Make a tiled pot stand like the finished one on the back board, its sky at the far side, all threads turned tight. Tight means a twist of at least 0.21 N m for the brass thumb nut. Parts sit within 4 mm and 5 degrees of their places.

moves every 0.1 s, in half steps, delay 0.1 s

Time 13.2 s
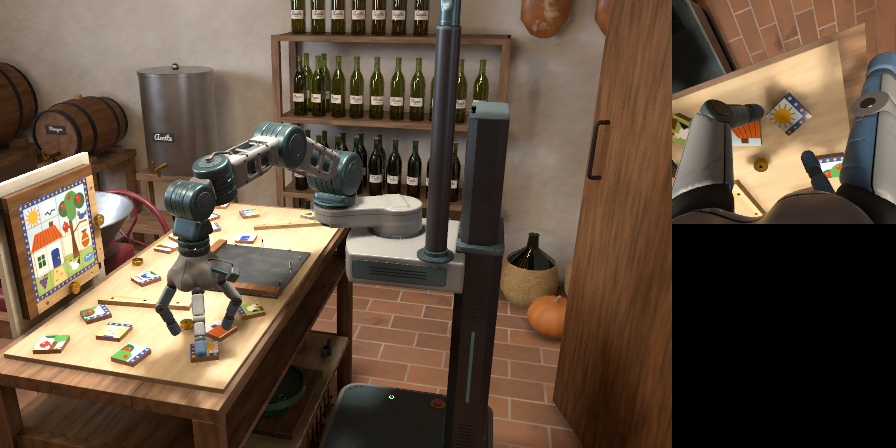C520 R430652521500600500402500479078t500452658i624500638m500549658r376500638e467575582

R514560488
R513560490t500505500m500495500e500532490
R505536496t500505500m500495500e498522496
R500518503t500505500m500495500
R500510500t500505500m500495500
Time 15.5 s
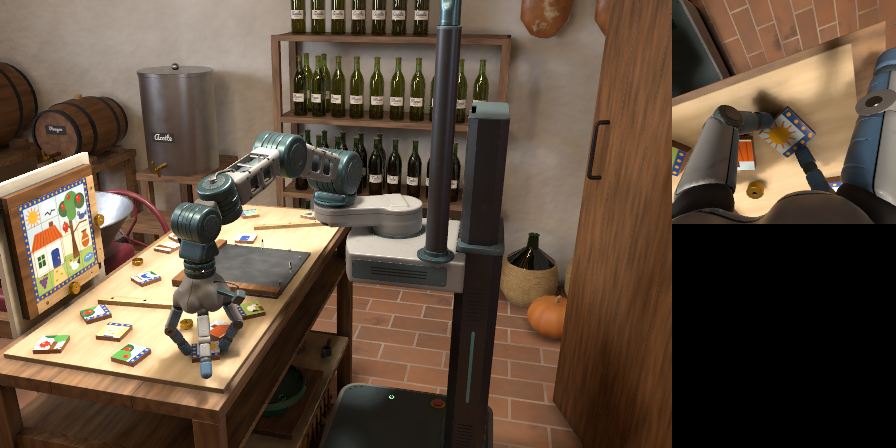C520 R432662519499600499402499479050t500467657i629500634m500536657r371500634e467580580

hold
hold
R502488501
R501464506501502498500
R495438526500504500500r498500498
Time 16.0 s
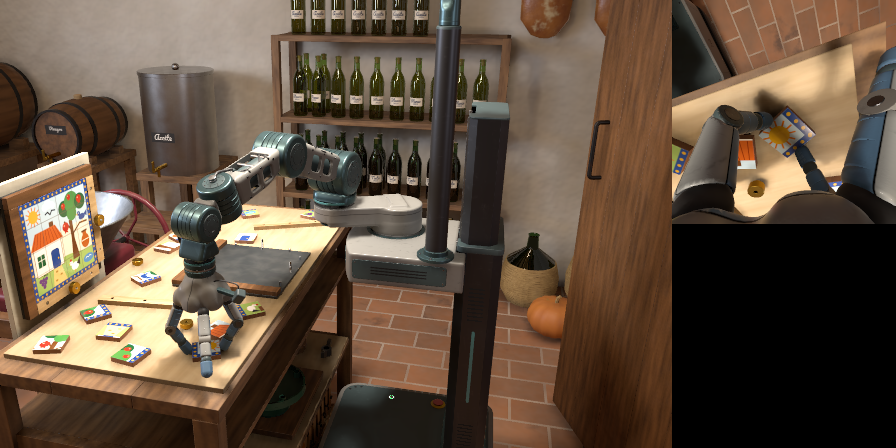C520 R432661519500600500402500479050t500467657i630500632m500536658r376500638e467580580

R491434554500508500500
R486456583500512500500
R483484606501516498500
R481498619501518498500
R480500624501518498500
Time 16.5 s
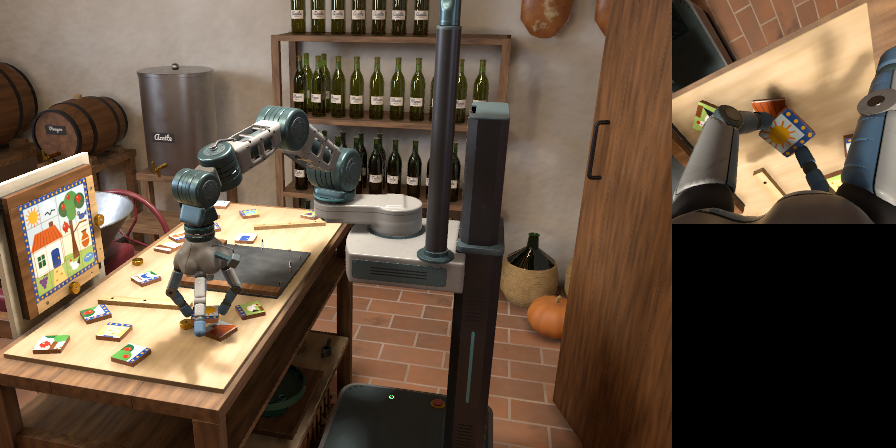C520 R429650538499600500401499490050t500466657i630500632m500535658r376500638e467569595

R483500623500518500500e506468593
R481500625500518500500e507472592
R481498625501520498500e508476587
R480498624501520498500
R480500624501518498500
